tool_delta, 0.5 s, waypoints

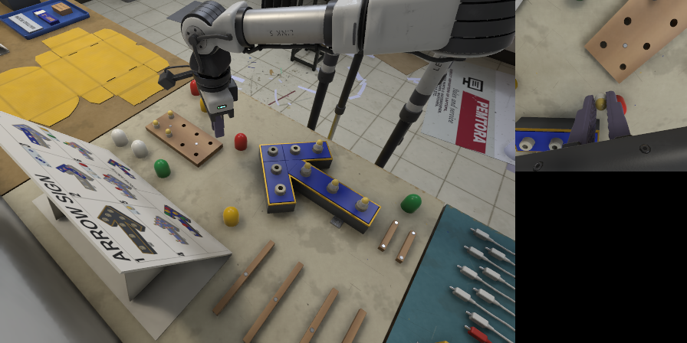R -74 447 456, 0 100 0, -36 0 93, 14. Base. Camera 548, 3 80 60, 100 -4 0

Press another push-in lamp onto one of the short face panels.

R434367501500499500492
